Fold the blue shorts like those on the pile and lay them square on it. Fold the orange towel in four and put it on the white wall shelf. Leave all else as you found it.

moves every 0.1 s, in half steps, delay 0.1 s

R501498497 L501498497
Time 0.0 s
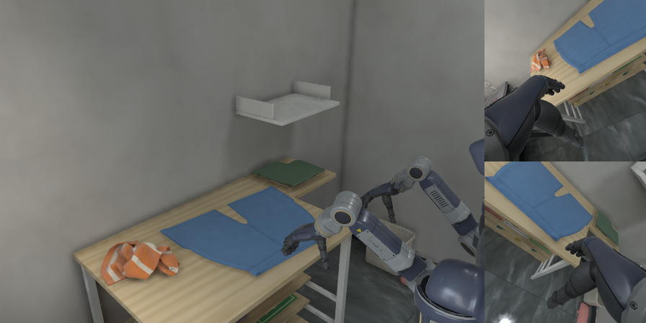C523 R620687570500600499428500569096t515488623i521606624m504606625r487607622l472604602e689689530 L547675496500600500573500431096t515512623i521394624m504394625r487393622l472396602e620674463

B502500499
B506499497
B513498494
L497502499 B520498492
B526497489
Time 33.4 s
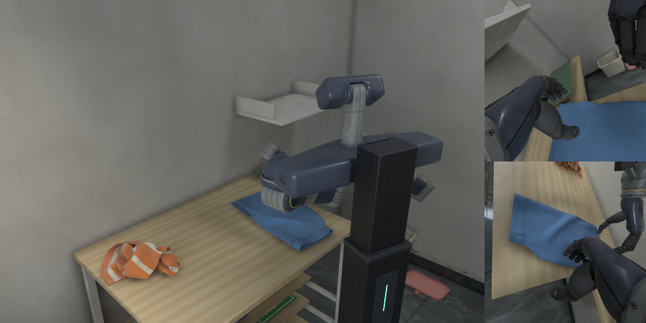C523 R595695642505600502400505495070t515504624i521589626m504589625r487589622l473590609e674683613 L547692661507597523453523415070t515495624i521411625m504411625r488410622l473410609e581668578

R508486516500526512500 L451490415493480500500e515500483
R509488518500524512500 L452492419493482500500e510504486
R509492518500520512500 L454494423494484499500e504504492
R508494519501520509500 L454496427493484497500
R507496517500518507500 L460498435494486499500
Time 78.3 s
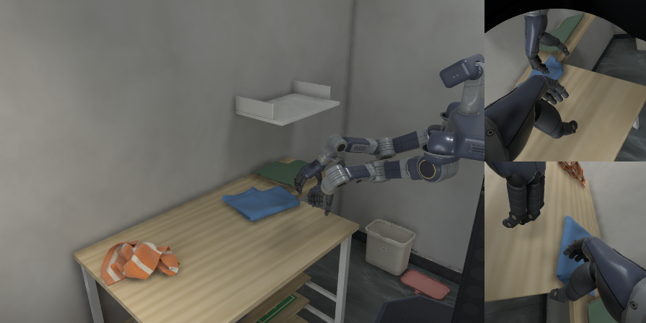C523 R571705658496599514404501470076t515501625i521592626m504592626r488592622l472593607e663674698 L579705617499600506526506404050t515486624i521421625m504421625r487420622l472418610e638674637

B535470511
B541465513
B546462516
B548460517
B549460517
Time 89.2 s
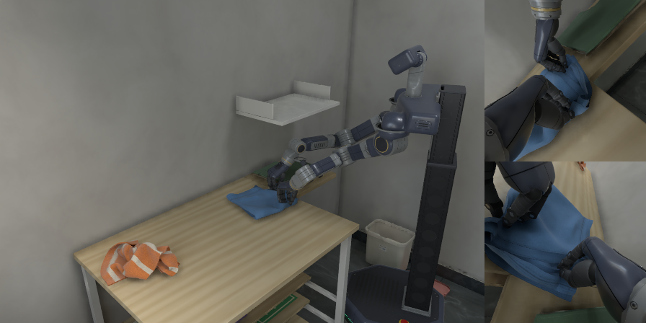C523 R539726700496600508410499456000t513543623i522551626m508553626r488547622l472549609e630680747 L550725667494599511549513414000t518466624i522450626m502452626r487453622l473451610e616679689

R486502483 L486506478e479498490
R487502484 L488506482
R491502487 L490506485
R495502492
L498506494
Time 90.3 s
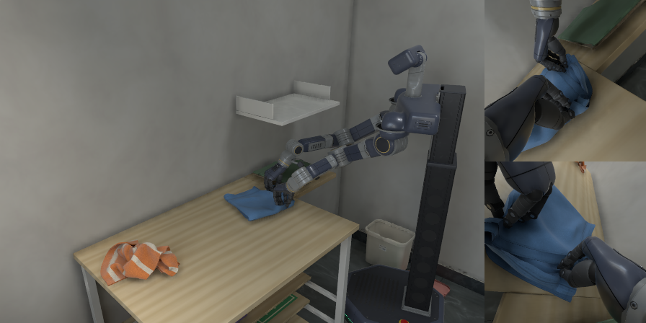C523 R536726696495600508410499456000t512543623i521553626m506554626r487552622l471553610e628678743 L546725663494599511550513414000t518466624i522450626m502452626r487453622l473451610e612679686

R507494503t503470502i500527500m498522500r500525500l501527499
R508492502t503466502i500526499m499518499r501516499
R508492502t501482500m499514499r501509498l502510498
R507492503t500495500i500508499m499509499r501506499l501505499
R507492503i500502500m500504500e497492509
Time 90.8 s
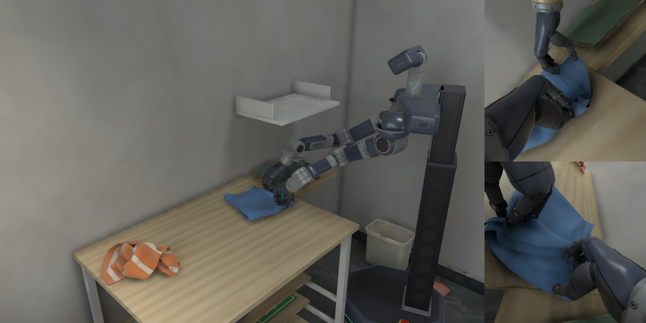C523 R537724697495600508410499456055t515512624i521582625m504581625r488578622l472582609e629679745 L546725663494599511550513414000t518466624i522449626m502452626r487453622l473451610e612679686

R506490501i500499500e497494507
R506490501i500497500m500499500e498496504
R507492503m500499500e498498504
R507492503
R506492501
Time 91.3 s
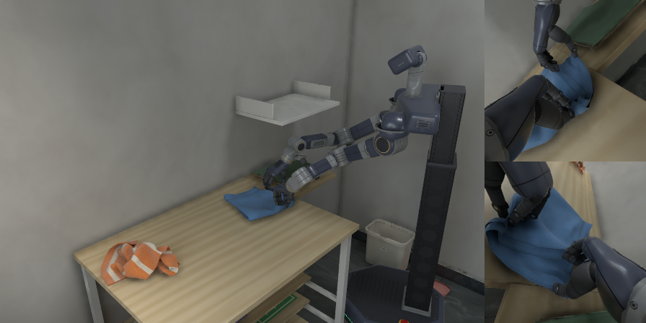C523 R539722698495600508410499456053t515513625i521580625m504581625r488580622l472583609e630678748 L546725663494599511550513414000t518466624i522449626m502452626r487453622l473451610e612679686

R506492501
R506490501
R507490503
R507492503
R506492501
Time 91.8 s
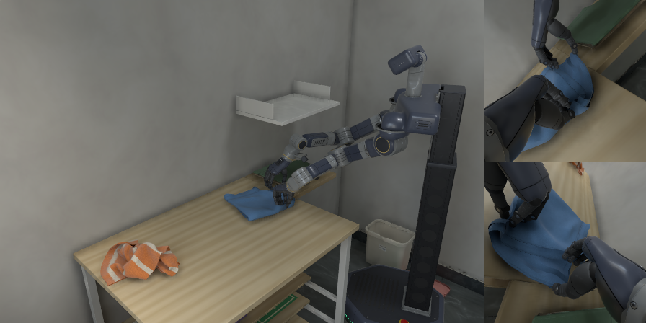C523 R540720699495600508410499456053t515513625i521580625m504581625r488580622l472583609e630678749 L546725663494599511550513414000t518466624i522449626m502452626r487453622l473451610e612679686

hold
hold
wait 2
R505504504
R505510508498498501500
R506516513497496502500
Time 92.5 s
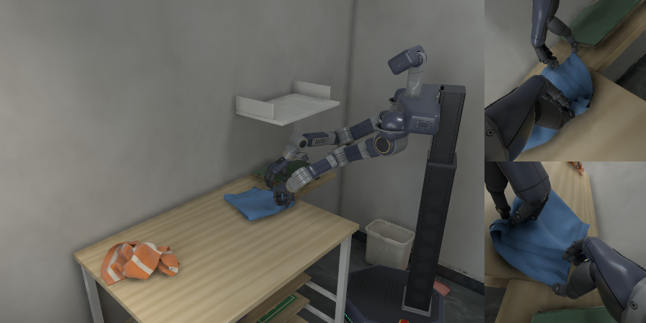C523 R541720699495600508410499455053t515513625i521580625m504581625r488580622l472583609e631679750 L546725663494599511550513414000t518466624i522449626m502452626r487453622l473451610e612679686

R506518513497496502500
R504520507497498502500
R504520502498498501500
R503520501
R500516500
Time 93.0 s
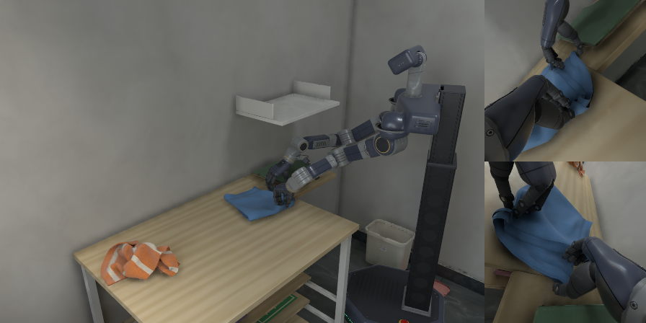C523 R542725701494600505412497453053t515513625i521580625m504581625r488580622l472583609e634683752 L546725663494599511550513414000t518466624i522449626m502452626r487453622l473451610e612679686

hold
R502502499
hold
hold
Ri500500501
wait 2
R499502498
hold
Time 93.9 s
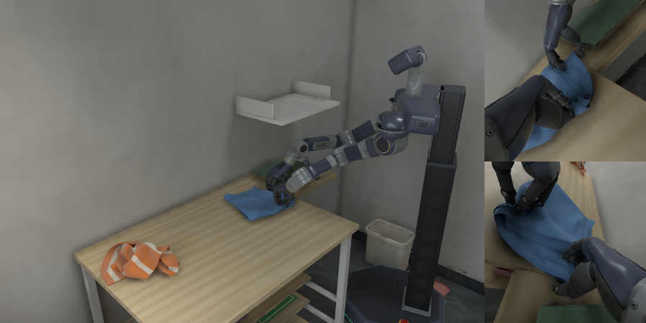C523 R542726701494600505412497453052t515513625i521580626m504580625r488580622l472583609e634683751 L546725663494599511550513414000t518466624i522449626m502452626r487453622l473451610e612679686

hold
R502502499500500500500
Ri501502499
Rt500505499i500495499m500495500r500495500l500494500
R498502497i500495500
R495502496r500495500l500494500
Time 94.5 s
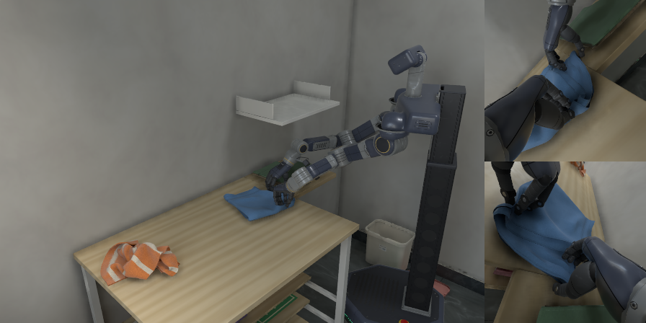C523 R541727701493600505412496453048t515515624i521578625m504578625r488578622l472580609e634683751 L546725663494599511550513414000t518466624i522449626m502452626r487453622l473451610e612679686

R495502496t500504500i500496500m500496500r500495500l500494500
R496502498i500495500m500496500r500495500l500494500
R496502498t500503500i500495500m500496500r500495500l500494500
R495502496t500504500i500495500m500496500r500494500l500495500
R495502496t500504500i500495500m500496500r500494500l500495500
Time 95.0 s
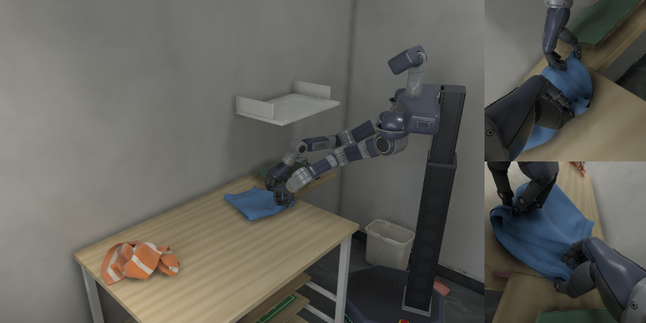C523 R540727700493600504412496453037t515520624i521571625m504572625r488571622l472571609e633682750 L546725663494599511550513414000t518466624i522449626m502452626r487453622l473451610e612679686

R496502498t500504500i500495500m500496500r500494500l500495500
R496502498t500504500i500495500m500496500r500494500l500495500
R496502498t500504500i500495500m500496500r500494500l501495500
R495504496t500504500i500495500m500496500r500494500l501495500
R495504496t500505500i500495500m500496501r500494500l500495500
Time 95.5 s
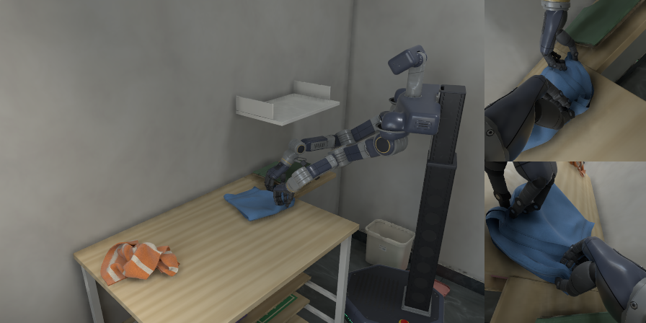C523 R538726699493600505412496453025t515525624i521564625m504565625r488561622l472563609e632681748 L546725663494599511550513414000t518466624i522449626m502452626r487453622l473451610e612679686

R498502497t500505500i500495500m500496501r500494500l500496500
R498504497t500505500i500495500m500496500r500494500l500495500
R495504496t500506500i500494500m500495500r500494499l500495500
R495504496t500506500i500494500m500495500r500494499l500495500
R496504498t500507500i500494500m500495500r500494500l500495500
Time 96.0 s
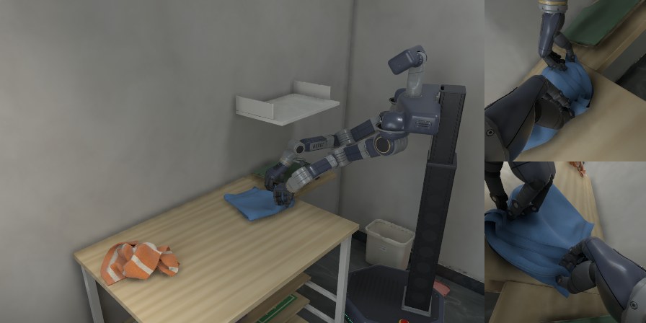C523 R537726699493600504412496453013t515530625i521557626m504558625r488552622l472556609e630680747 L546725663494599511550513414000t518466624i522449626m502452626r487453622l473451610e612679686

R499504498t500508500i500493500m500495500l500495500
Rt500507499i500493499m500495500l500495500
Rt500503499i500493498m500495500
Ri500497499m500494500
Rm500494499
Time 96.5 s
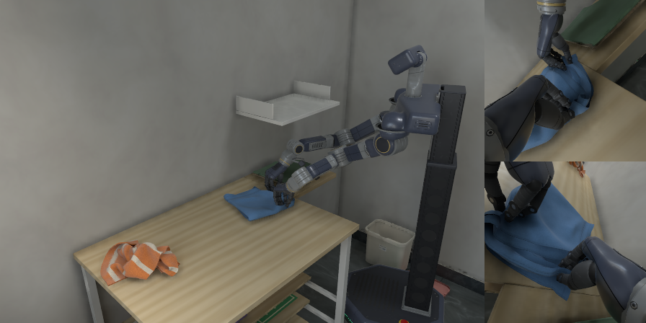C523 R536726698493600504412496453005t514532626i521551626m504552626r488547622l472549609e630680746 L546725663494599511550513414000t518466624i522449626m502452626r487453622l473451610e612679686

R502504499t502521494i499490497m500496498
Rt504536485i498482492m501493495
Rt507546476i497476488m501490493
R503504501
hold
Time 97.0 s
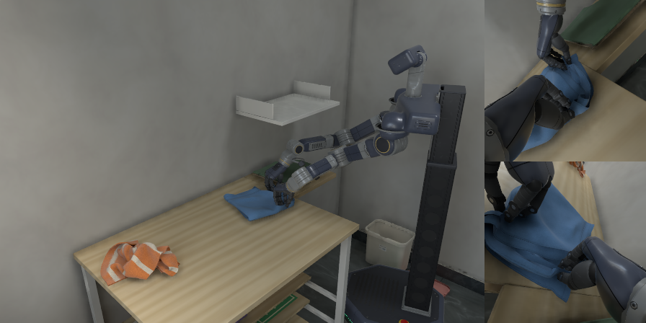C523 R536726698493600505412496453000t514536625i522550626m504551625r488547622l472549609e630680746 L546725663494599511550513414000t518466624i522449626m502452626r487453622l473451610e612679686

Ri497476487
hold
Rt506542477i497476488l500501500
R507500503t504530486i498486494m501497497r499507501l498507502
R511494505t502501498i500509500m501512500r499517501l497519502
R511492505t501477500i501524500m501524500r499532500l500530501
R508492504t502471501i503528499m501528500l501525499
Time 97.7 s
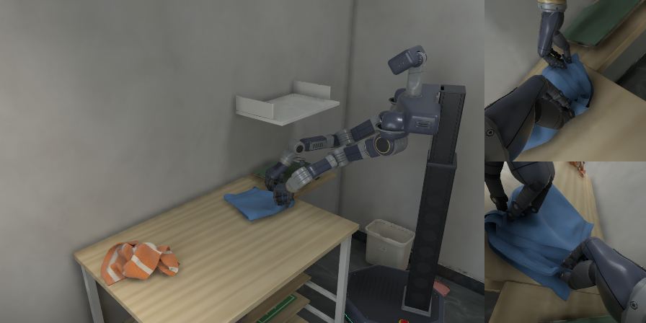C523 R538726699494600505412496453010t515536624i519559626m504561625r487563623l469566611e631680748 L546725663494599511550513414000t518466624i522449626m502452626r487453622l473451610e612679686

R507494503501500497500t501473501i502523499r501516499
R506494501501500494500t500489499r501507499l502508498
R506494501501500494500t500499499m500502500
R506496501i500501500
R507496503501500494500
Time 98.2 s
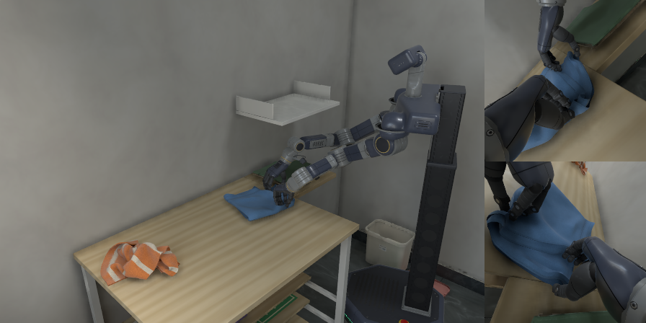C523 R539724700497600505412500453055t515512624i521582625m505581625r488582622l472584609e631680748 L546725663494599511550513414000t518466624i522449626m502452626r487453622l473451610e612679686

R507496503501500494500
R506496501502500496500
R506498501502500496500
R504498499501500494500
R504498499501500494500
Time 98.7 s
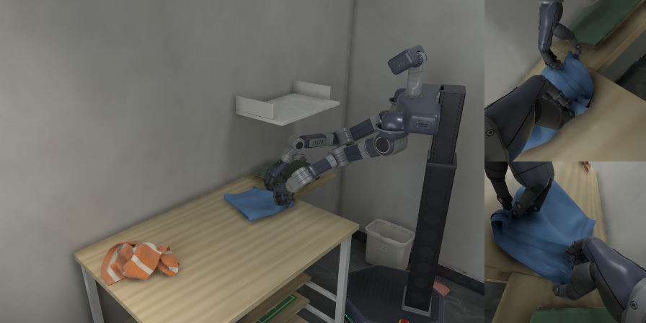C523 R541724700502600507412505453054t515512624i521582625m505581625r488582622l472584609e630678748 L546725663494599511550513414000t518466624i522449626m502452626r487453622l473451610e612679686

R504498502501500494500
R503498501
R504498499502500496500
R504498499501500494500
R502498499501500494500
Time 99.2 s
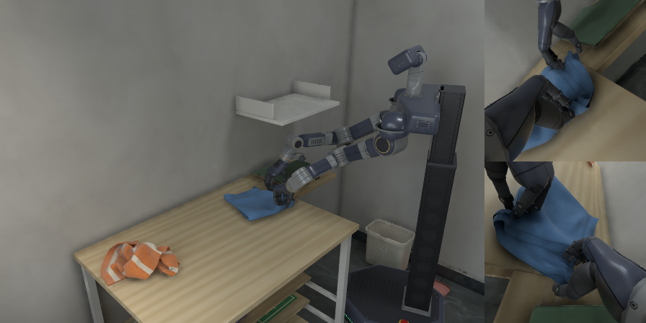C523 R542723701506599508412509453054t515512624i521582625m505581625r488582622l472584609e628677747 L546725663494599511550513414000t518466624i522449626m502452626r487453622l473451610e612679686

R500498500502500496500
hold
hold
hold
R503504501498500504500
R503508501496500508500
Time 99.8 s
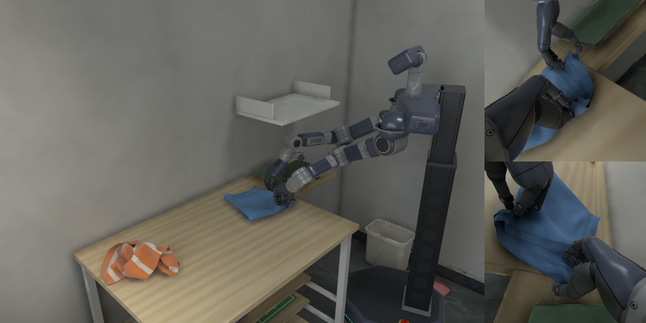C523 R541723701508599509412511453054t515512624i521582625m505581625r488582622l472584609e628676747 L546725663494599511550513414000t518466624i522449626m502452626r487453622l473451610e612679686

R503510501494500509500
R504508499493500512500
R504510499494500513500
R504510499493500512500
R503508501495500511500
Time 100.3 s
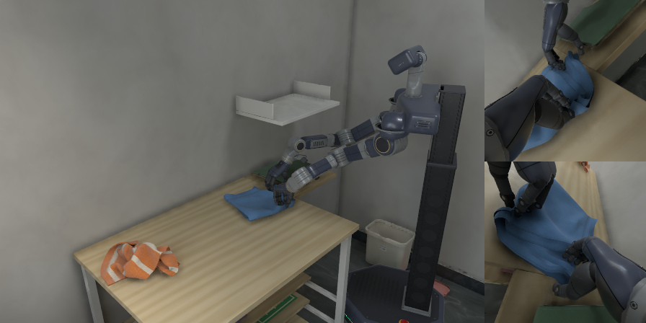C523 R542726701498600503412499453054t515512624i521582625m504581625r488582622l472584609e634683750 L546725663494599511550513414000t518466624i522449626m502452626r487453622l473451610e612679686

R503508501496500508500i500499500e515512512
R503506501496500505500m499501500e507504510
Re502502503
R502504499
Rt500500501
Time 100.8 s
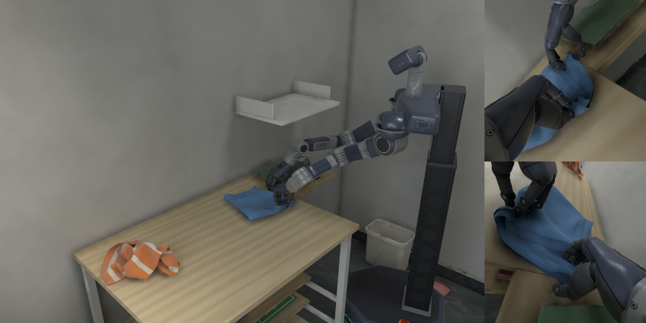C523 R542727701492600500412493453054t515512624i521581625m504581625r488582622l472584609e636684752 L546725663494599511550513414000t518466624i522449626m502452626r487453622l473451610e612679686

hold
Rt500505500i500495500m500495500r500495500l500494500
R496506498502500499500
R495508496i500495500m500495500r500495500
R494506494t500505500i500495500m500495500r500495500l500495500
R495506496i500495500m500495500r500495500l500494500
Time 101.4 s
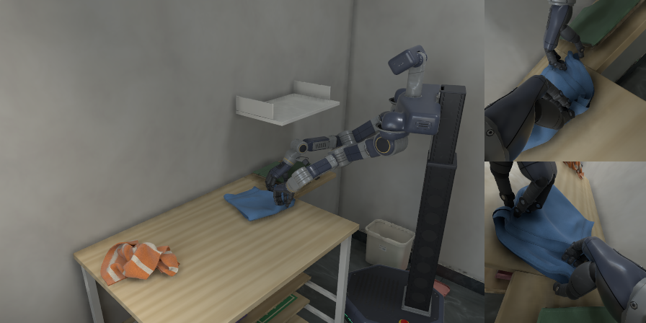C523 R541727701493600500412494453046t514515624i521576625m504576625r488576622l472577609e634684751 L546725663494599511550513414000t518466624i522449626m502452626r487453622l473451610e612679686

R495506496498500501500t501505500i500496500m500495500r500495500
R495506496t501505500i500495500m500495500r500495500l500495500
R495508496499500503500t501505500i500496500m500495500r500495500l500495500
R495508496t500506500i500496500m500495500r500495500l500495500
R496508498499500503500t500506500i500496500m500495500r500495500l500495500
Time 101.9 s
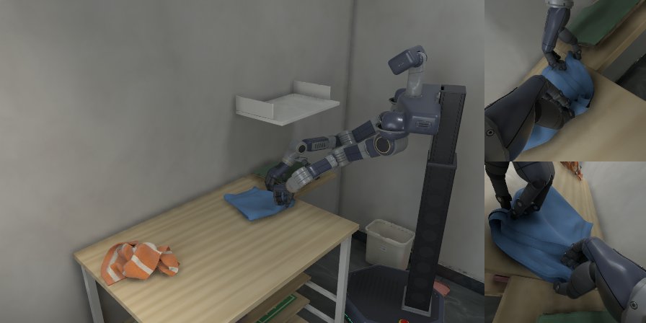C523 R539726700491600500412492453037t515516625i521569625m504568625r488568622l472569609e634683750 L547725663494599511550513414000t518466624i522449626m502452626r487453622l473451610e612679686

R495508496t500507500i500496500m500495500r500495500l500495500
R495508496498500504500t500507500i500496500m500495500r500495500l500495500
R495508496498500504500t500508500i500496500m500495500r500495500l500495500
R498510497498500504500t501508499i500496500m500495500r500495500l500495500
R497510495497500507500t501509499i500496500m500495500r500495500l500495500
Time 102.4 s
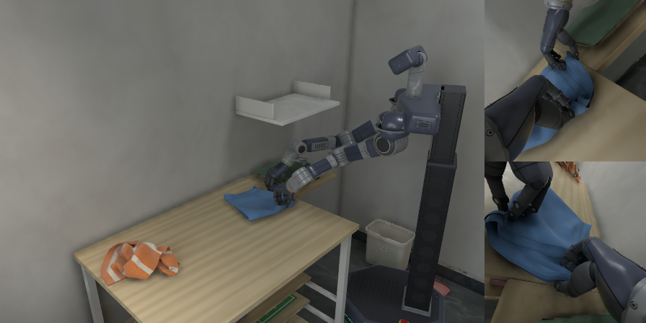C523 R538726699489599498412489453028t514519625i521563625m504561625r488560622l472561609e634684750 L547725663494599511550513414000t518466624i522449626m502452626r487453622l473451610e611679686

R495510496496500508500t501510499i500496500m500495500r500495500l500495500
R494510494496500508500i500495500m500495500r500494500l501495500
R494512494495500511500i500495500m500495500r500494500l501495500
R494514494494500513500t501514499i500495500m500494500r500494500l500495500
R495516496493500512500t501516499i500495500m500494500r500494500l500495500
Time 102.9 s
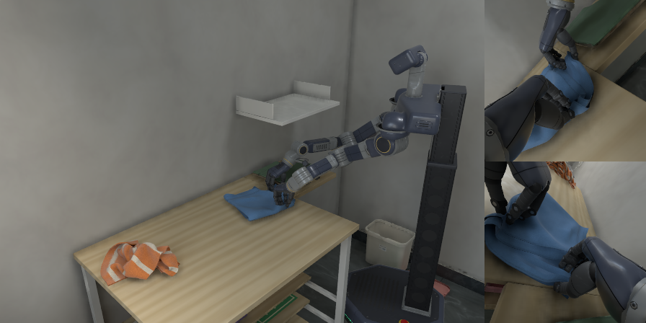C523 R537725699481598495413481454026t514514626i521556625m504553626r488552622l472553609e636686751 L547725663493599511550513414000t518466624i522449626m502452626r487453622l473451610e611679686

R495518496492500510500i500495500m500494500r500495500l500495500
R495518496496500508500t501520499i500495500m500495500
Rt502522498i500495499
Rt501523498i500495498
Rt501525498i500496499
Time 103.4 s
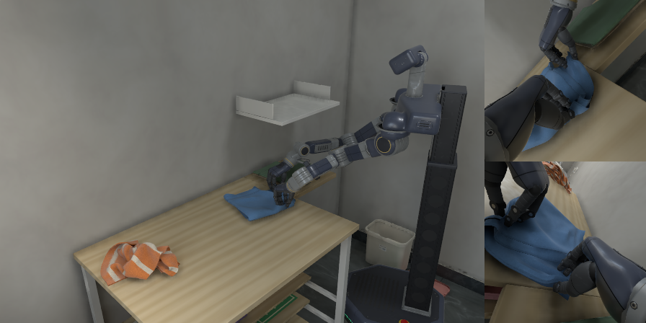C523 R537725699478597492414477454019t514514626i521548625m504547626r488547622l472549609e638687751 L547725663493599511550513414000t518466624i522449626m502452626r487453622l473451610e611679686

hold
Rt501526498
Rt501520498
Rt503521494i499494498m501496497
R502514499t505535486i498485494m501491495
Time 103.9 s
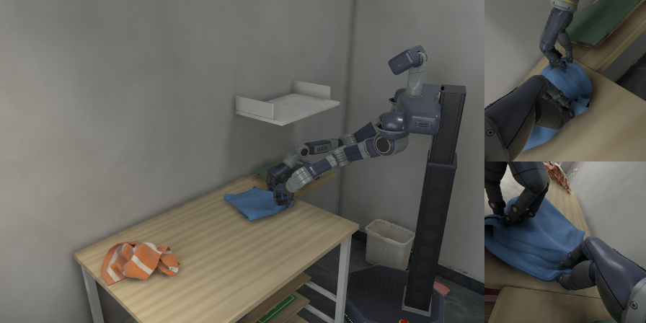C523 R536726698477597492414476454002t513532626i521549625m503548627r488547622l472548609e638688751 L546725663494599511550513414000t518466624i522449626m502452626r487453622l473451610e611679686

Rt508547475i497477488m502487492
Rt508547474
Rt508546475i498477488
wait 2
R502506499 L501498497
R501494497 L501488497
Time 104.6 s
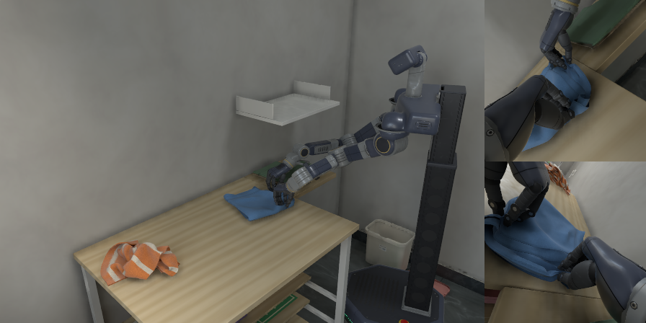C523 R536726698476597491415475455000t513534625i521548625m503549626r488547622l472548609e638688751 L546725663494599511550513414000t518466624i522449626m502452626r487453622l473451610e611679686

R501482497 L501478497
R501470497 L502470499
R502460499501500504500 L504464502500498500500
R502458503502498506500 L504462507e497480509
R501460509502498506500 L502462511498498501500e499478513
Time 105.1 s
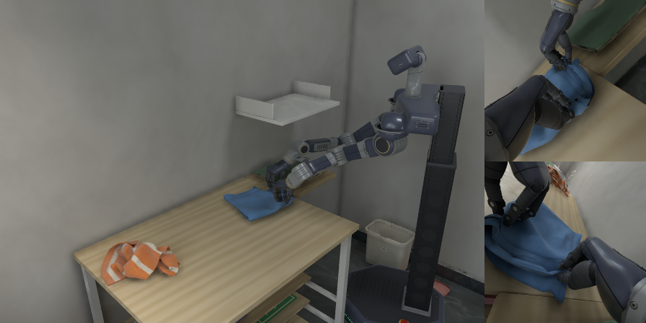C523 R535719697475596492415474454000t513535625i521548625m503549626r488547622l472548609e637687752 L546718663494599511550512414000t518466624i522449626m502452626r487453622l473451610e611676688

R499462513501500509500 L500466514
R500468514500500507500 L502470513500498500500
R503472515502500506500 L502474513
R502480511501500504500 L502482511
hold
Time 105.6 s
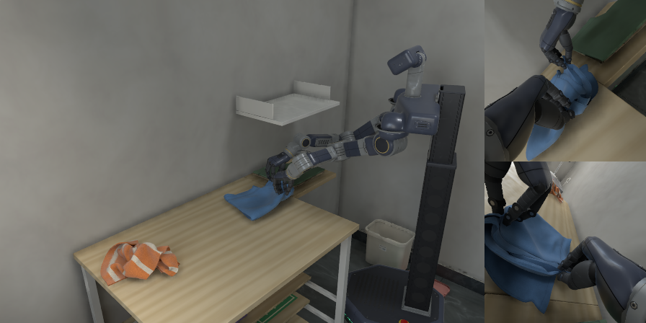C523 R535710701469595493417469453000t513535625i521548625m503549626r488547622l472548609e638686755 L546710667494599510551512415000t518466624i522449626m502452626r487453622l473451610e611672690

hold
hold
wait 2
R506504501501500497500 L503506498
R509512503502500496500 L503512498
R512516504501500494500 L503518498
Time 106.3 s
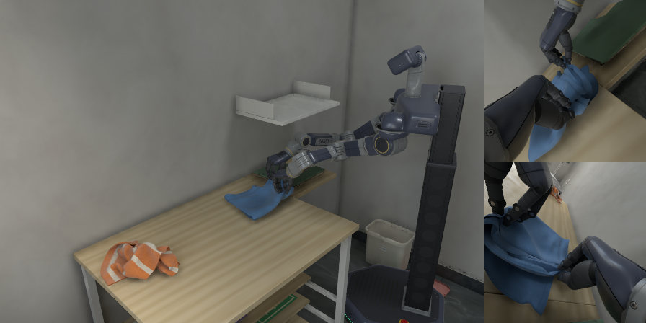C523 R535711701470595493417470453000t513535625i521548625m503549626r488547622l472548609e638686755 L546710667494599510552512415000t518466624i522449626m502452626r487453622l473451610e612673690

R514520503501500494500e503500505 L505522497
R514522503501500494500 L505524497
R517522503502500492500 L505526497500502500500
R517522503502502492500 L505526497e501508494
R517524503502502492500 L506526494e502506496
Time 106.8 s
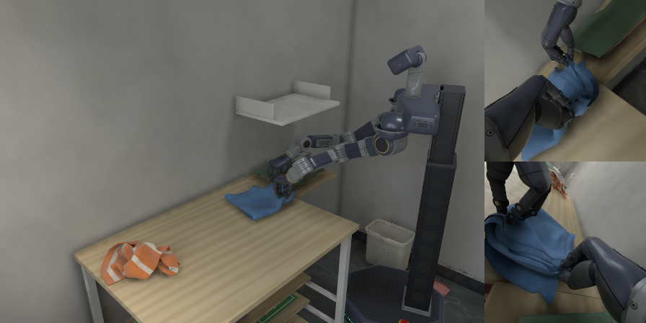C523 R539717702476597494415476453000t513535625i521548625m503549626r488547622l472548609e640687756 L547717666494599511551512415000t518466624i522449626m502452626r487453622l473451610e613676689

R517522503502500492500 L505526497e502508496
R514520503500500493500 L505524497
R512518504501500494500 L505520497500502500500
R511514502502500496500 L502514496
L501508497
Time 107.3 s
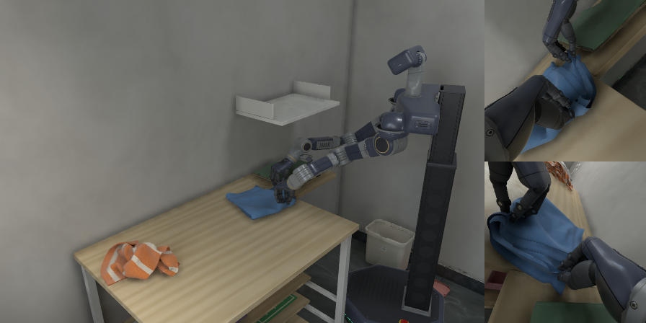C523 R542723703482598495413482453000t513535625i521548625m503549626r488547622l472548609e641689756 L548724665494599511550512414000t518466624i522449626m502452626r487453622l473451610e614678688

R503500501 L502504499
hold
hold
Lt503458478
R504498502t506539481i498482491m502491494r499503500l499503501 L502502496t502463482i497521490m503508494r500497500l499497500
R508498504t503516493i500501498m501507499r499511501l498514502 L504502495t499484494i499500499m501494499r499489501l496488501
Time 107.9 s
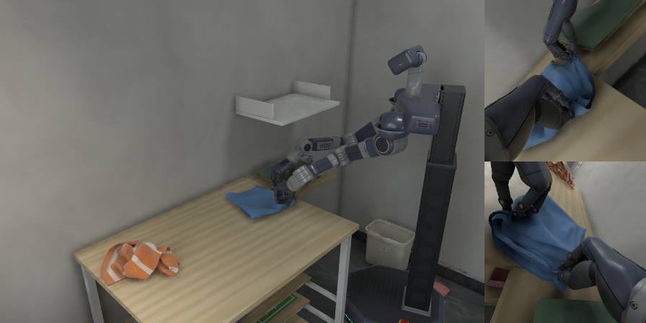C523 R543723703483598495413482453000t513535625i521548625m504549626r487547622l472549609e641689756 L548724665494599511550512414000t518466625i522449626m503452626r487453622l473450609e614679688

R511500505t502490499i500521501m500519499r499521501l498524501 L506502494t497509500i500480501m500476501r499477502l498479501
R509500503t501481500i500523501m499521500r500523501l500522500 L506502494t497518500i500479500m499476499r500478500l501476500
R509498503t501476501i499521499m500517499r501514499l501513499 L503500493t497522501i499479499m500479499r502481499
R510496501t500486500i500513499m500511499r501509499l502507499 L503498493t499514500i499487498m501485498r502486497
R508496502t500496499i500505499m500505499r501505499l502505499 L506498494t500504500i500495499m501494499r502487498l501496499
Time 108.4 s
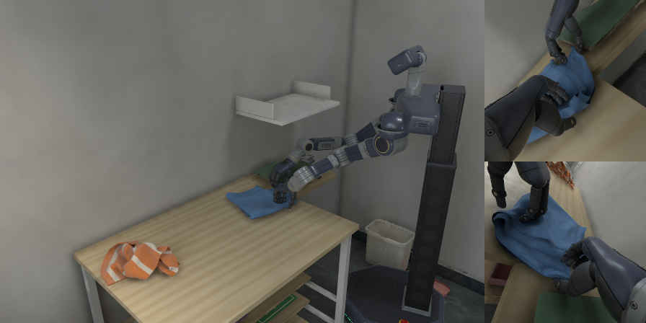C523 R545723704483598495413482453041t515518624i521574625m504573625r487571622l471574610e643690757 L548724663494599511550512414043t515483624i521425626m504424625r488426621l472424610e613679687

R509498503i500501500l501504499 L506498494t500499500
R511498505 L506498494i500501500m500502501r500494500
R511496505t499499501 L506496494i500501500m500503501r499498500
R508496504r500501500 L507496493r499501501
R507496503 L507496493r499503501
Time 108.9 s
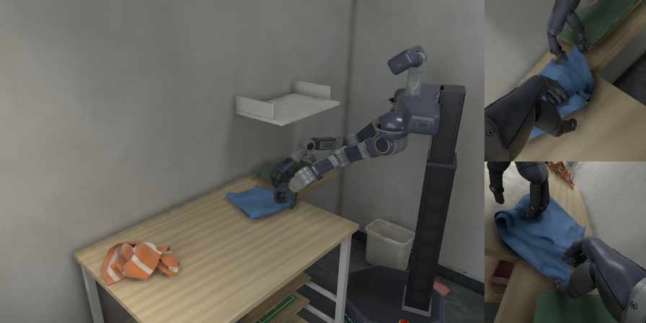C523 R547723705483598495413482453041t515519624i521576625m504575625r488575622l472578609e644691758 L550724661494599511550512414043t515482624i521424625m504424625r488418620l473422609e613680687

R509496503 L507496493r499505501
R509492503 L506494491r499505501
R509488503t499498500 L506490491
R508482504t499497500 L509486492
R508476504 L509480492r500501500
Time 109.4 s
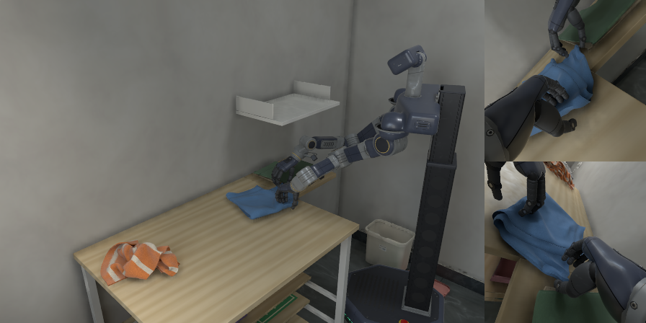C523 R548720706483598495413482453042t515519624i521576625m504575625r488576622l472578609e645691759 L551722659494599511550512414043t515482624i521424625m504424625r487423622l473422609e612680686

R508474502t500499500 L506476491e489488502
R508472502499502498500 L505474489
R509472503 L505474489500498500500
R513470501502506499500t500501500 L502472489500494500500
R517470501502510499500 L500468488500492500500
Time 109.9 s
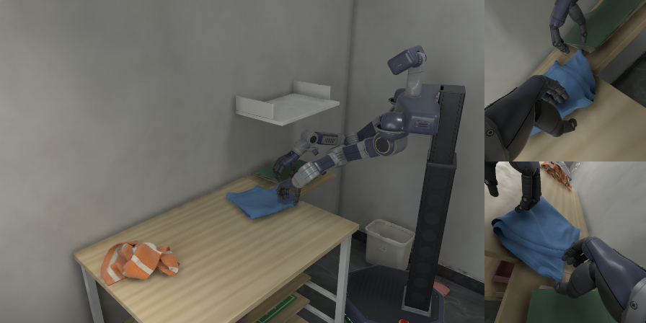C523 R550713707483599496412483456043t515517624i521575625m504575625r488576622l472578609e645690761 L552715657494599510552512415043t515482624i521424625m504424625r487424622l473422609e610677686

R519468500501512497500 L497466488500492500500
R521468498501512497500e494490506 L496464486500492500500
R524466496501510497500e493488507 L493462486500492500500
R525468498501510497500 L493462486500492500500
R516478499502506499500 L496474491
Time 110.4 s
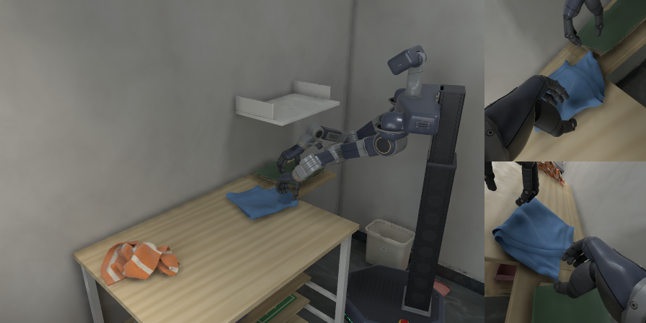C523 R556705707485599498407486465043t515518624i521575625m504575625r488576622l472578609e644688762 L550705653493599510558512420043t515482624i521424625m504424625r487424622l473422609e605673685

hold
hold
hold
B497502499
B489508495
B477516490
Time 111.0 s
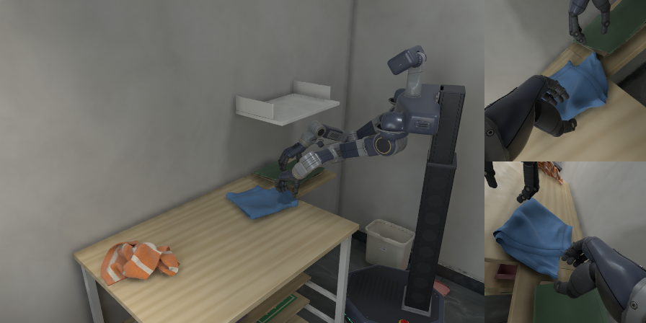C523 R557704707486599498407486466043t515518624i521575625m504575625r488576622l472578609e646688760 L550705652493599510558512420043t515482624i521424625m504424625r487424622l473422609e606673684

B466524486
B458530483
B453533480
B452535479
B453534479
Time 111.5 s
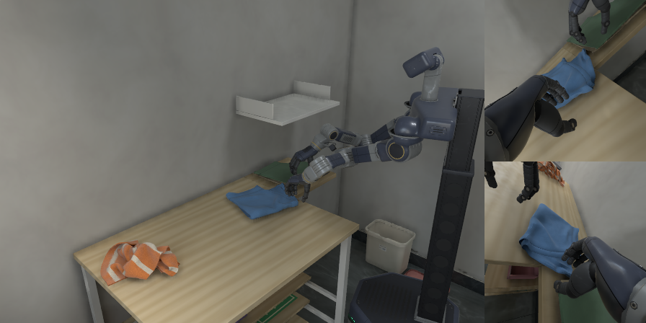C523 R572703692485599500405486472043t515518624i521575625m504575625r488576622l472578609e665688739 L562704638494599511553512416043t515482624i521424625m504424625r487424622l473422609e620673665

B458531481
B465525485
B474518489
B485510494
B496505497
